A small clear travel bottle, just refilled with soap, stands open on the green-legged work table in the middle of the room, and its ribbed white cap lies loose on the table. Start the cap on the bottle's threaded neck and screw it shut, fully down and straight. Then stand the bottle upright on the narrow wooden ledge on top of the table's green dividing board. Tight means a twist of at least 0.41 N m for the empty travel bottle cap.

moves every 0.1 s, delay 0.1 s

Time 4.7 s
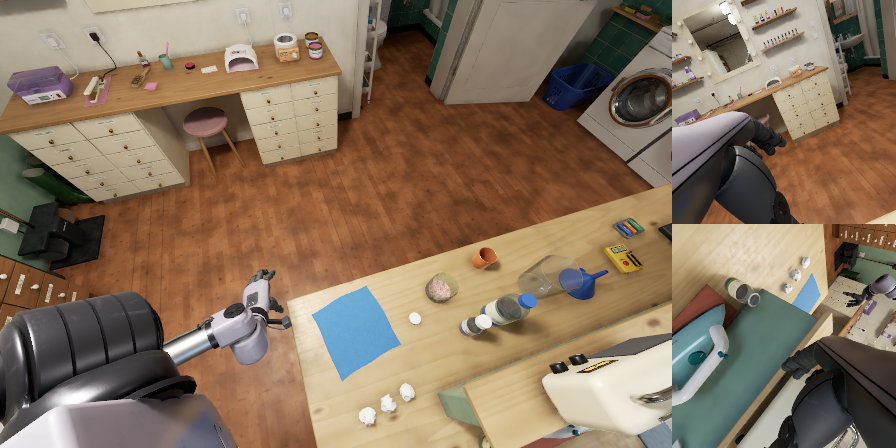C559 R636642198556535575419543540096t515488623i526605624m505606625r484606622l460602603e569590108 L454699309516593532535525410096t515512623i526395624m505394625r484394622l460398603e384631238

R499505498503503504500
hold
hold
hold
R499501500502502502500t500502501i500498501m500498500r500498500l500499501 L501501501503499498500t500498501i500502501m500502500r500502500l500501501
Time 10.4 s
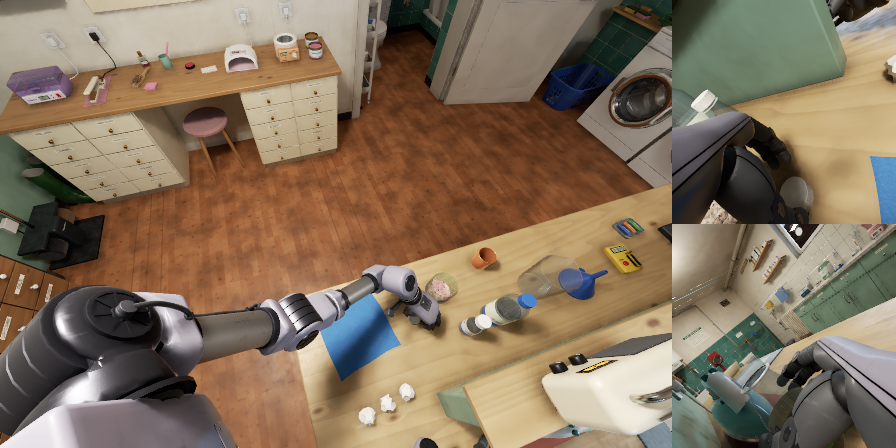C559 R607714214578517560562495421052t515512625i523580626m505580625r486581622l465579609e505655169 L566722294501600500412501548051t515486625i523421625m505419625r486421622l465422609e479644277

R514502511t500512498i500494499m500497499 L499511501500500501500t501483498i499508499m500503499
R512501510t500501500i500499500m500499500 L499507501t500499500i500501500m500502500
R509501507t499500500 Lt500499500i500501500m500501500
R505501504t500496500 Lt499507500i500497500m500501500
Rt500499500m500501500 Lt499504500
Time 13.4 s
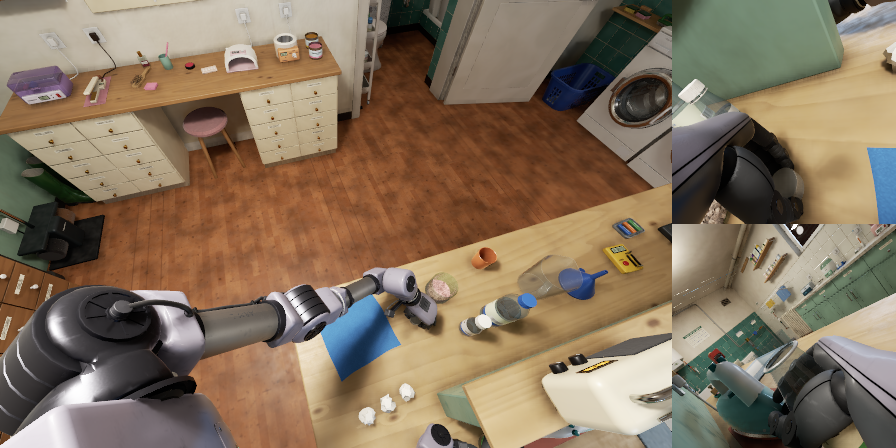C559 R614715220578517560562495421004t516535622i521557623m505552624r489553621l468565610e513655176 L566726294500600500412500548028t514476624i522433626m505431626r488440622l469439609e483640281

R500499500t500510497i499492498m500496499l500497499
R500497499t500511497i499491497r500498499l500498500 L500497500
R500493499t501511497m500498499l499499500 L500491500500500500500
R501487498500499500500t500511497l499499500 L500481500500500498500t504470490i499518494
R500483496500497500500l499498500 L498470501499501496500t504477494i499515496m500512496
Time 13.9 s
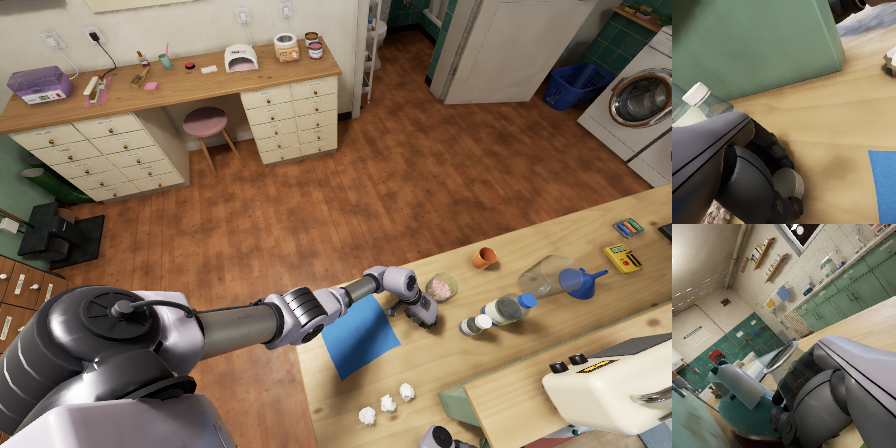C559 R614712219578517560562495422000t516537621i521554623m505548622r489549619l469563609e512655175 L566723294501600500412501548028t514476624i522433626m505431626r488440622l469439609e482641280

R498484493500492500500t501513496i499492498m500499500l499498500 L493459500498502493500t504475492i499515495
R498486491500488499500t501516495i499491497r500499500l499498500 L489450498498502490500t504472490i499517494m500513495
R498489489500484499500t502518494i499490496m500498499l499497500 L483445495499501488500t504468489i498519494
R499492490500482499500i499489496r500498500l499497500 L479441494499501488500t504467488i498520493m500514495
R500494491500482499500t501517494l499497499 L475440493500500490500
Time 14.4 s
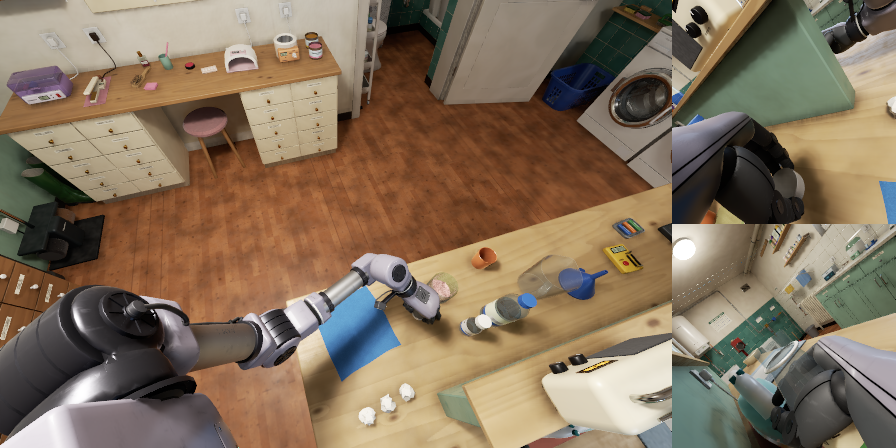C559 R612705216564516575577494436000t516538620i521553622m505547622r489549620l469562609e508654161 L561697293518598498415517550028t515476624i522433626m505431626r488440622l469439609e467650270

R501494493500482500500t501516494i499492497r500497499l499496499 L475440493501499491500
R502495493500484500500l499497500 L474441493501497492500
R502495494500485500500m500498499l498499500 L473442493502495492500
R502493496500485500500t500515495l498498500 L473441493503494492500
R501492495500486500500m500498498l498497500 L474442492504493492500
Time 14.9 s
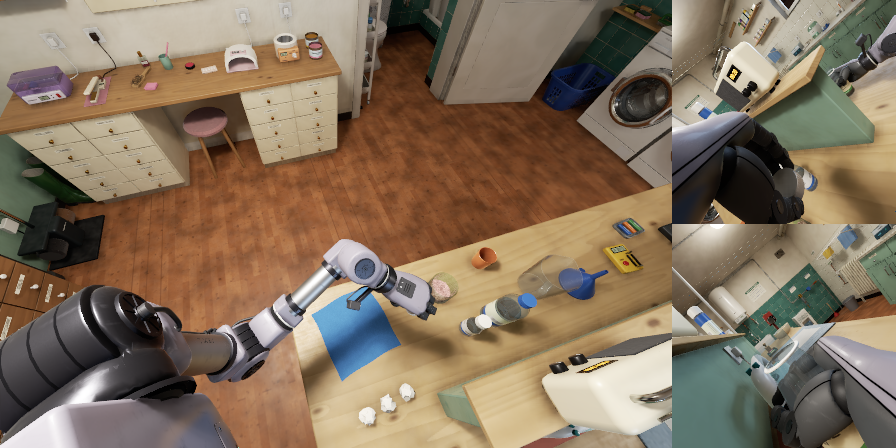C559 R612702213537516591593494464000t516539620i521553622m505546622r489548620l469561609e511652150 L547665289534594504416529546028t515476624i522433626m505431626r488440622l469439609e450654264

R501489495500485499500l498498500 L475445491505493491500
R500488495500484499500l498497500 L478452490505493491500
R500487495500484500500t500515495l498497499 L485465491503495493500
R500488496500484501500m500499500l498497500 L490478494502498495500
R500491497500488501500l498498500 L495490497501499498500
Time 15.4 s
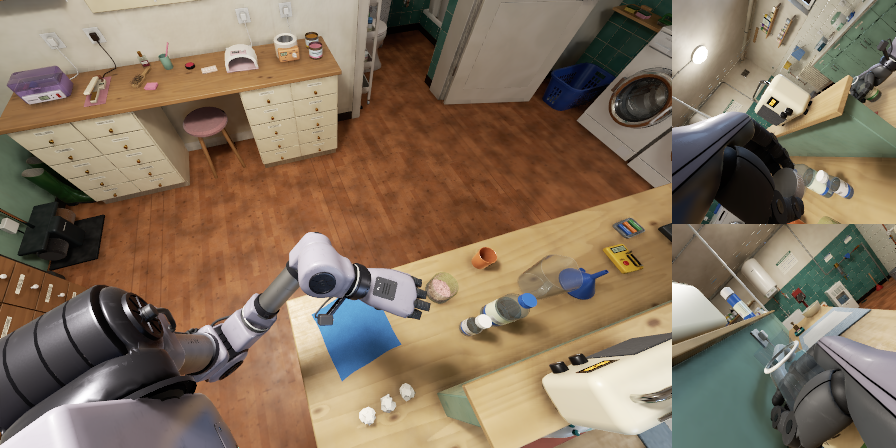C559 R611696210509517598599494492000t516539620i521553622m505546621r489548620l469561608e518650142 L536640285546587516416538539028t515476624i522433626m505431626r488440622l469439609e439655264

R500494498500492501500l498498500 Lt503474492i499516495m500512496
Rl498497499 Lt503477493i499514496m500511496
Rt500514495l498497499
Rl497498500
Rt500514496m500498499l497499500
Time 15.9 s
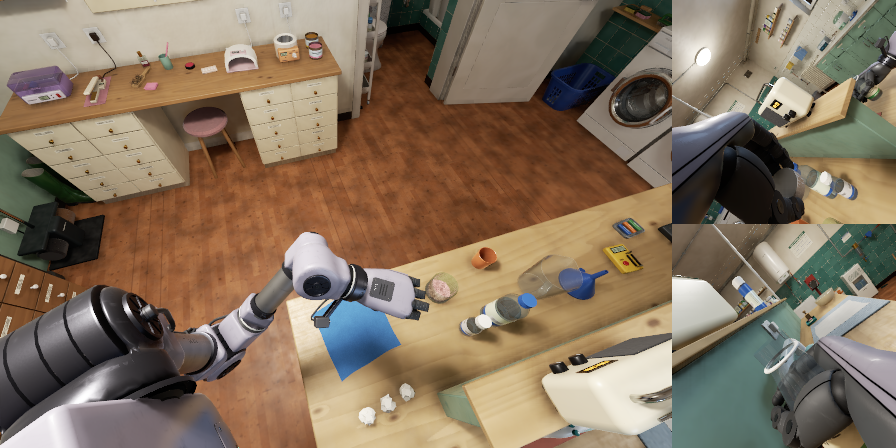C559 R611694210499517599600495502000t516539620i521552622m505546621r489548620l469560608e523648139 L535638284547587517416538539029t515476624i522433626m505431626r488440622l469439609e437655264

Rl497498500 B500499499
Rl497498500 B501493493
R500499499i500493498l497498500 B502483480
Rt500515495m500498498l497498500 B502471466
Rl497498500 B502460453
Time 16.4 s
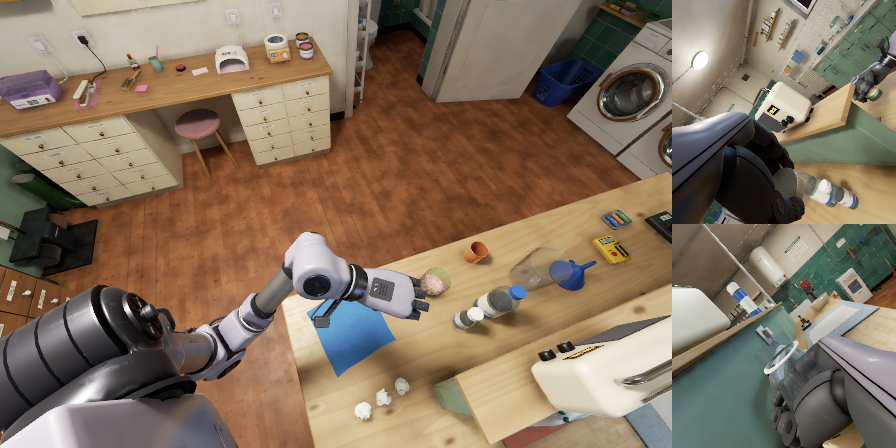C559 R611694209500517599600495500000t516538621i521553622m505546621r489548620l469561608e522649141 L537639285547587516417538540029t516476624i522433626m505431626r488440622l469439609e436655266

Rl496498500 B503453444
Rt500514496l496497500 B503446435
Rl496497500 Lt501477494 B503442430
Rm500498499l496497500 B503439428
Rl496497499 B503439428
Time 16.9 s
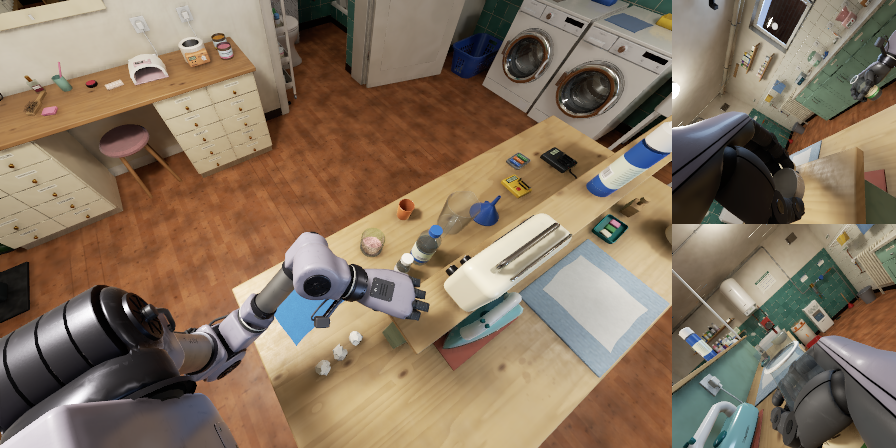C558 R613694207503517599600495498000t516538621i521553622m505545620r489548620l469561609e522649143 L541639285548587515418538543029t515477624i522433626m505432626r488440622l469439609e438655270

Rr500499500l496497499 B503444433
Rm500497498l496497500 Lt503475493 B502449439
Rl495499500 B502457449
Rr500498499l495499500 B502466459
Rr500497499l495498500 B502476471
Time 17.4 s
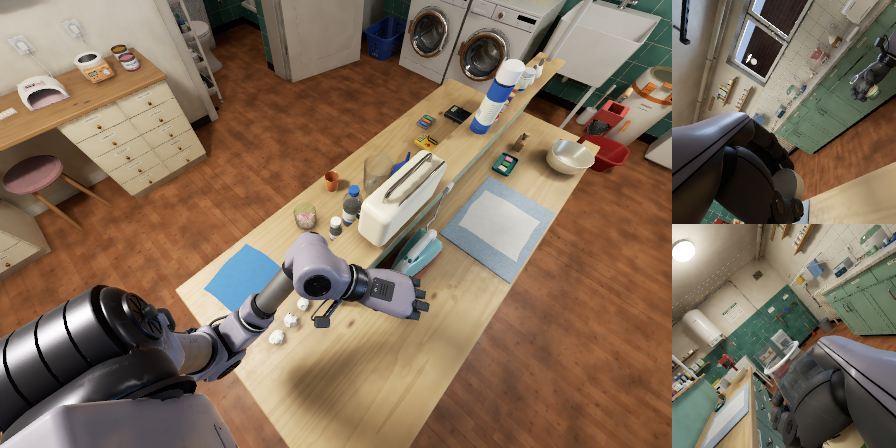C559 R606694204502517599600495499000t515538621i521553622m505545620r489549620l469561608e515649138 L533639281547587515417538542029t514477624i522434626m505432626r488440622l469439609e432655265

Rt500514496l495499500 B501488485
Rr500498499l495499500
Rl495498500
Rl495498500
Rm500497498l495498500
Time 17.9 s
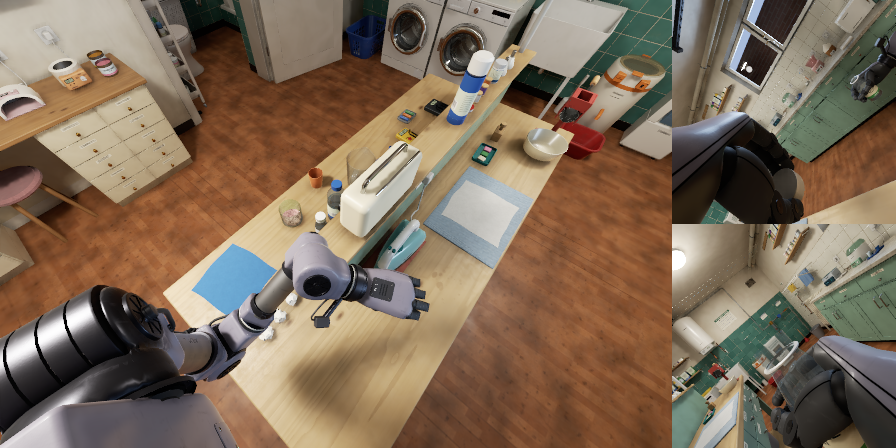C559 R610693208499517599600495502000t515538621i521553622m505545620r489548619l469562608e522648137 L534638283547587517416538539029t514477624i522434626m505432626r488440622l469439609e437654263

Rr500499500l494498500
Rt500513496l494498500 Lt504475493
R500500500l494498500
Rr500498499l494498500
Ri500493498l494498500
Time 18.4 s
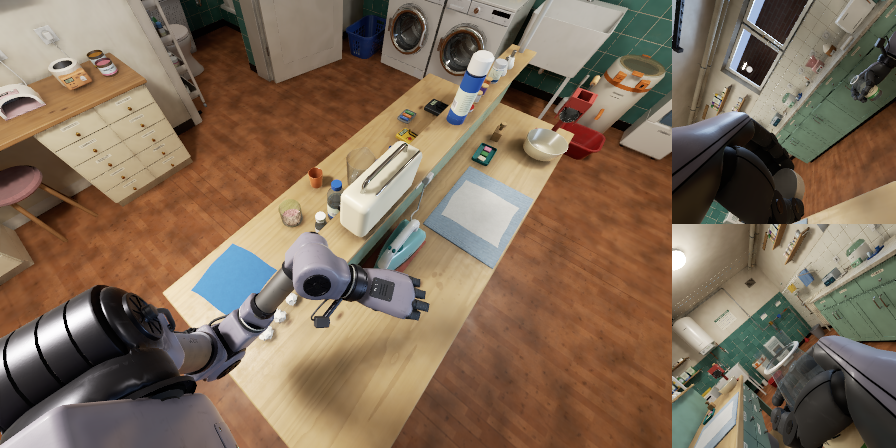C559 R610693208499517599600495502000t515538621i521553622m505544620r489549620l469562608e521648137 L535638283547587517416538539029t515477624i522434626m505432626r488440622l469439609e436654263

Rl494498500
R499498504500499500500m500497497l494498500 L502500501
R497496510500498500500i500492497r500499500l494498500 L505500502499500501500
R494492521500497500500l493498500 L510499505498499502500
R490488533500495500500m500497498l493498500 L516497508497499503500
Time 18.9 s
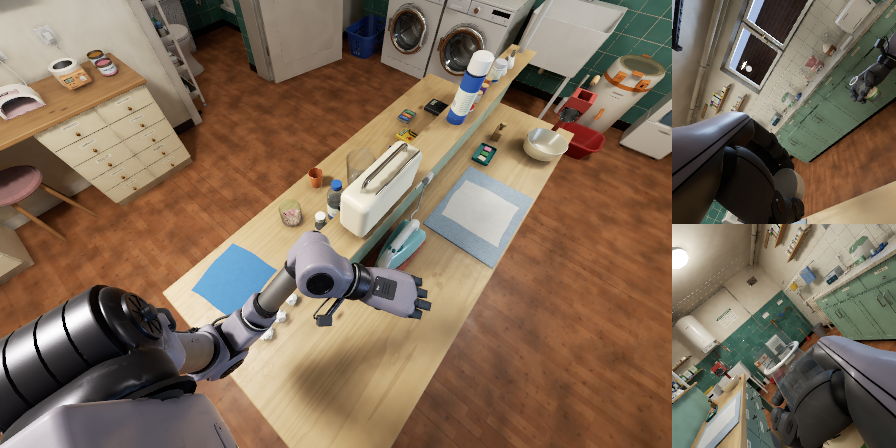C559 R609692211497517599600495504000t515538621i521554623m505544619r489548620l469562608e521648138 L536638283546587516416537538029t515477624i522434626m505432626r488440622l469439609e438654263

R487485542500493500500r500498499l493498500 L521495509497499504500
R486483546500492499500l493498500 L523493509497499505500
R485482548500492499500t500513497l493498500 L523491509496500505500t504474492i499515495
R485482549500492500500l493498500 L522488509496501505500
R484482550500492500500r500499500l493498500 L522487508497502505500t503476493i499514496m500511496
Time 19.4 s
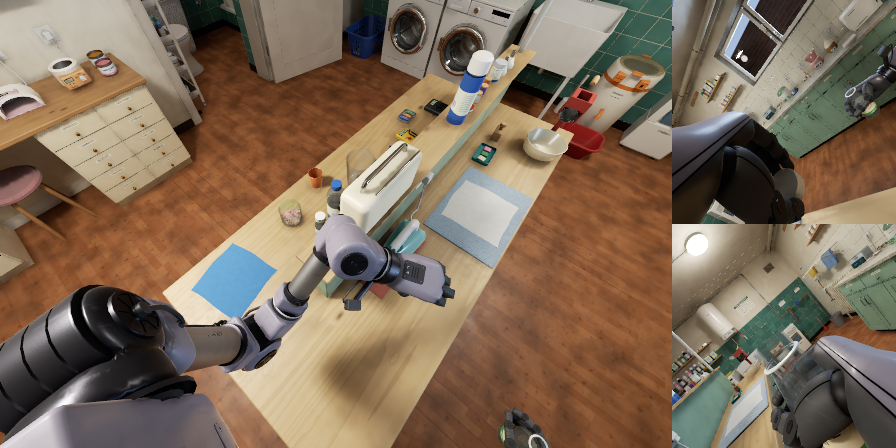C559 R600684235485516597598494516000t515537621i521553622m505544619r489548619l469562608e519651147 L547635288538592510412533535029t515477624i522434626m505432626r488440622l469439609e456652267

R485482548500493499500t500514496i500493498l493498500 L522486508497502505500
R484482549500493499500l493498500 L522485509497502506500
R485481550500492499500r500498499l492498500 L521485510498502507500
R485481550499492500500l492498500 L521487510498501507500
R485482549499493500500l492498500 L522488511498501507500
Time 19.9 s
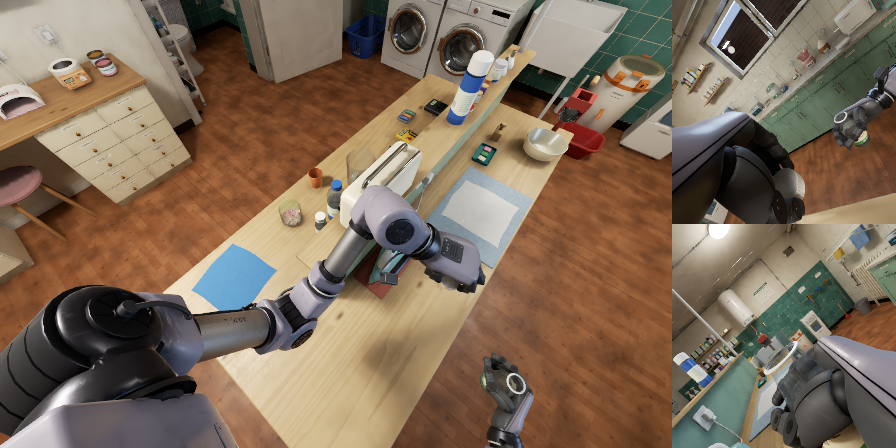C559 R592674262472516595595493529000t515537621i521554623m505544619r489549620l469562608e518654163 L559627293527596504410524537029t515477624i522434626m505432626r488440622l469439609e475644276

R484482549500493499500l492498500 L522491512498501508500
R484482549500492499500l492498500 L522496513498500509500t502474492i499515495
R485483549500492500500t501514496l492498500 L522501512499499510500t503471490i499517494m500512495
R485482550500492500500l492498500 L522505510499499510500t503468489i499518494m500513495
R486483546499492499500l492498500 L520509506499499509500t504466488i499519493
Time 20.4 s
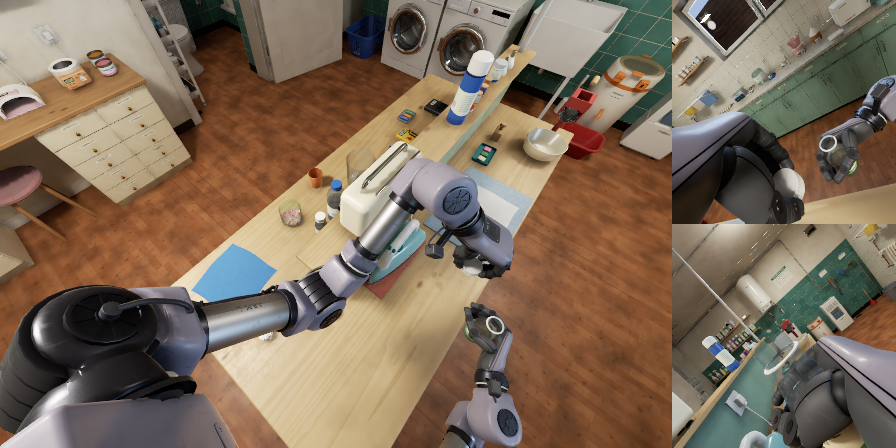C559 R583664289460516590591492542000t515537621i521554623m505544619r489549620l469562608e520654182 L570625299510599500407509537028t515476624i522434625m505432626r488440622l469439609e490632284

R486484544499493499500m500497498l492498500 L519512501500499507500
R489487535500494500500l491498500 L518511495500499504500m500514495
R492491523500496500500l491498500 L517509490500500502500
R496495512499498500500r500499500l491498500 L514507490
R498498504499499500500l491498500 L509505492t503474493i499514496m500511496
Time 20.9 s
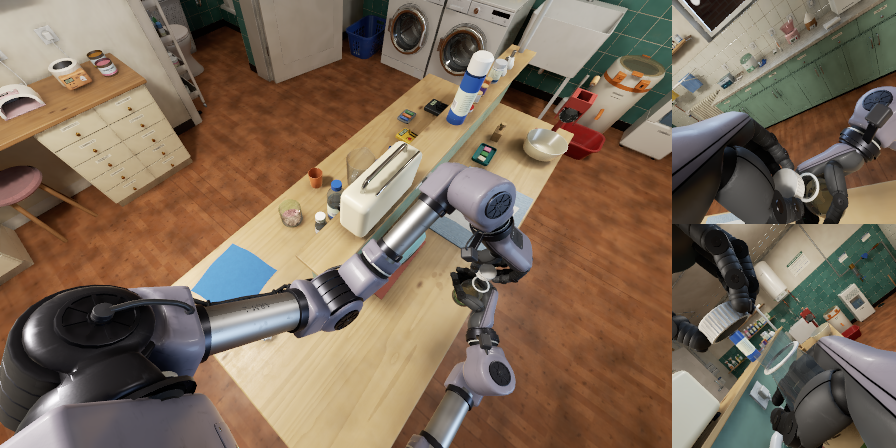C559 R576657308451516586586492551000t515537621i521554623m505544619r489549620l469562607e523650198 L580631297500600500407500536028t515476624i522434625m505432626r488440622l469439609e498626282

Rl491498500 L504502495t503476493i499513496
Rr500498499l491498500
Rr500497499l491499500 L500500500
Rl491499500
Rr500498499l491499500
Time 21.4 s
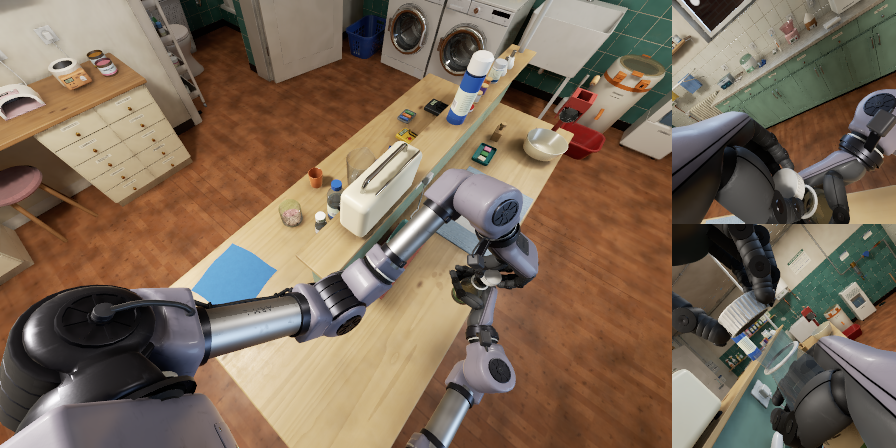C559 R576657308450517585585492551000t515537621i521554623m505544619r489549620l469563607e523650198 L582632296500600500407500536029t515477624i522434625m505432626r488440622l469439609e499626280

Rt500514496i500491497m500495497r500497499l499503502
R500500501
hold
R500500501
hold
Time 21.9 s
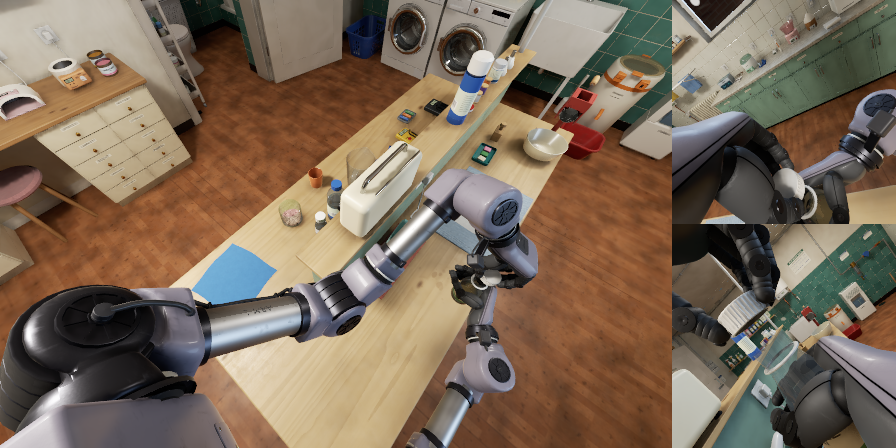C559 R576657308450517585585492551000t515537621i521554623m505543619r489548620l468566609e523649198 L582632296500600500407500536029t515477624i522434625m505432626r488440622l469439609e499626280

hold
hold
L500501500
R500500499 L500503501
L500506501500500499500
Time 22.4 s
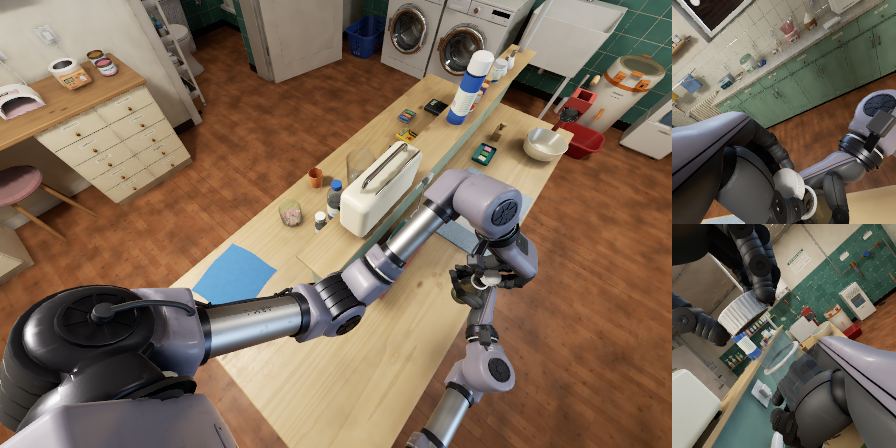C559 R576657308450517585585492551000t515537621i521554623m505543619r489548620l468566609e523649199 L582632296500600500407500536029t515477624i522434625m505432626r488440622l469439609e499626280

R500500499500500501500 L499508501499500498500
L499508502499500498500
L499507502500500498500
L500507500
L500507500
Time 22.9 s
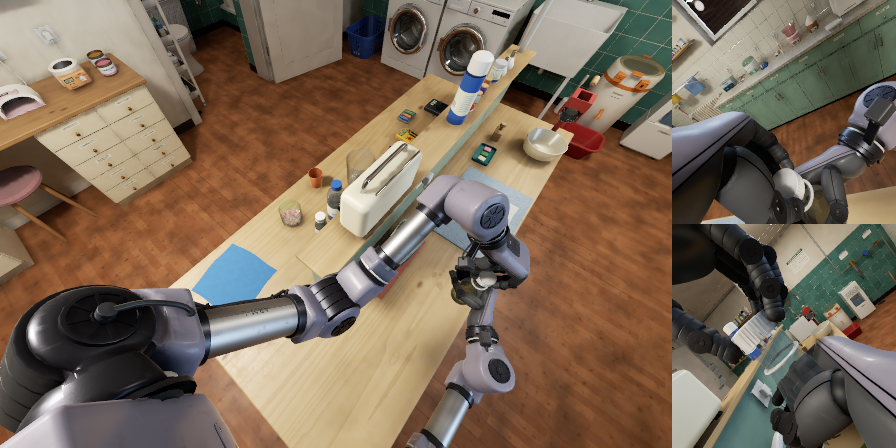C559 R576657308450516585586493551000t515537621i521554623m505543619r489548620l468566609e523650198 L581636297503600499407503536029t515477624i522434625m505432626r488440622l469439609e497629280

L500507500
L500507500
L500505500
L500503500
Rm500496497l499499500
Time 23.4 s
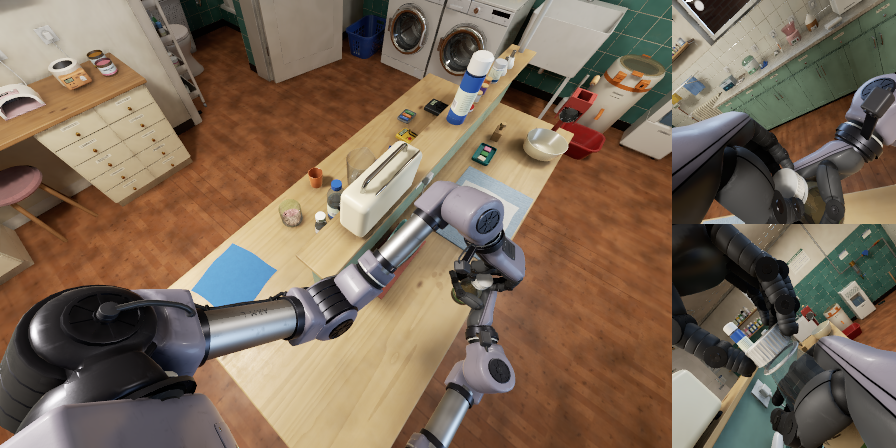C559 R576657308450516585586493551000t515537621i521554623m505543619r489548620l468566609e523650198 L581639296503600499407503536029t515477624i522434625m505432626r488440622l469439609e496630279

Rl499499500
Rl499499500
Rl499499500
R500499500500499500500l499499500 L500500500500501500500
R499499499500494500500l499499500 L500501501499508500500
